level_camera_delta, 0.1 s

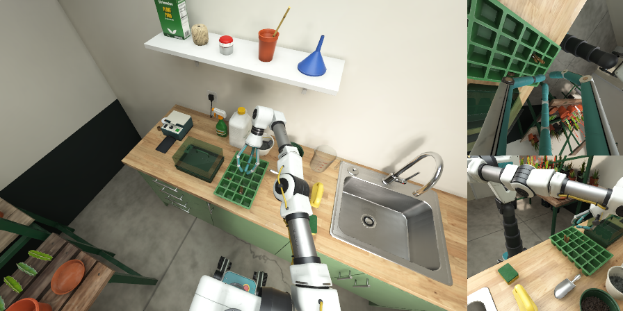R 59 837 500, -23 84 -49, -35 -54 -77, 15, tips 0 -6 199, 16 8 200, -15 9 199. Base. Camera 1943, 0 82 58, 100 0 0

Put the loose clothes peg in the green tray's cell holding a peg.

R500500500500500500499t500500500i500500500m500500500 B500500500
